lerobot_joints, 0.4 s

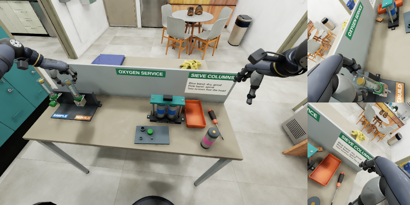R joints 64 63 -41 121 -116 94 -135, 504 -290 1202, 0 0 -100, 100 0 0, 96, tips 15 -12 123, 21 106 124, 4 106 125, -13 107 122, -28 104 102. L joints 83 58 -77 48 116 -76 -67, 611 486 1100, -1 0 -100, -62 78 0, 36, tips 14 -21 124, 24 -72 126, 6 -72 126, -10 -43 56, -22 -42 51. Torso joints 806. Base. Camera 130 6 1516, 67 5 -74, 8 -100 0
{"right_j1.pos": 64.4, "right_j2.pos": 62.9, "right_j3.pos": -40.7, "right_j4.pos": 120.9, "right_j5.pos": -115.6, "right_j6.pos": 93.7, "right_j7.pos": -134.5, "right_grip.pos": 100, "right_thumb_x.pos": 15.0, "right_thumb_y.pos": -12.0, "right_thumb_z.pos": 123.1, "right_index_x.pos": 21.1, "right_index_y.pos": 105.6, "right_index_z.pos": 124.2, "right_middle_x.pos": 4.0, "right_middle_y.pos": 106.3, "right_middle_z.pos": 125.3, "right_ring_x.pos": -12.5, "right_ring_y.pos": 106.7, "right_ring_z.pos": 121.6, "right_little_x.pos": -28.2, "right_little_y.pos": 104.4, "right_little_z.pos": 102.2, "left_j1.pos": 82.5, "left_j2.pos": 58.5, "left_j3.pos": -77.1, "left_j4.pos": 47.5, "left_j5.pos": 116.3, "left_j6.pos": -76.3, "left_j7.pos": -66.6, "left_grip.pos": 37, "left_thumb_x.pos": 13.8, "left_thumb_y.pos": -20.8, "left_thumb_z.pos": 124.3, "left_index_x.pos": 24.2, "left_index_y.pos": -71.5, "left_index_z.pos": 126.0, "left_middle_x.pos": 6.2, "left_middle_y.pos": -71.8, "left_middle_z.pos": 125.7, "left_ring_x.pos": -10.4, "left_ring_y.pos": -42.8, "left_ring_z.pos": 55.6, "left_little_x.pos": -22.0, "left_little_y.pos": -41.6, "left_little_z.pos": 50.8, "t1.pos": 805.8, "forward.pos": 0.0, "left.pos": 0.0, "turn_left.pos": 0.0}

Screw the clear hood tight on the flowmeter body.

{"right_j1.pos": 64.4, "right_j2.pos": 62.9, "right_j3.pos": -40.7, "right_j4.pos": 120.7, "right_j5.pos": -115.6, "right_j6.pos": 93.6, "right_j7.pos": -134.7, "right_grip.pos": 100, "right_thumb_x.pos": 14.9, "right_thumb_y.pos": -12.0, "right_thumb_z.pos": 123.1, "right_index_x.pos": 21.1, "right_index_y.pos": 105.6, "right_index_z.pos": 124.2, "right_middle_x.pos": 3.9, "right_middle_y.pos": 106.3, "right_middle_z.pos": 125.3, "right_ring_x.pos": -12.6, "right_ring_y.pos": 106.7, "right_ring_z.pos": 121.6, "right_little_x.pos": -28.2, "right_little_y.pos": 104.3, "right_little_z.pos": 102.2, "left_j1.pos": 82.9, "left_j2.pos": 69.6, "left_j3.pos": -81.9, "left_j4.pos": 73.7, "left_j5.pos": 95.1, "left_j6.pos": -54.7, "left_j7.pos": -13.3, "left_grip.pos": 46, "left_thumb_x.pos": 14.8, "left_thumb_y.pos": -17.5, "left_thumb_z.pos": 124.3, "left_index_x.pos": 24.2, "left_index_y.pos": -77.0, "left_index_z.pos": 126.0, "left_middle_x.pos": 6.1, "left_middle_y.pos": -77.1, "left_middle_z.pos": 125.6, "left_ring_x.pos": -9.8, "left_ring_y.pos": -39.3, "left_ring_z.pos": 63.2, "left_little_x.pos": -21.1, "left_little_y.pos": -39.5, "left_little_z.pos": 55.9, "t1.pos": 805.8, "forward.pos": -0.1, "left.pos": 0.0, "turn_left.pos": 0.0}
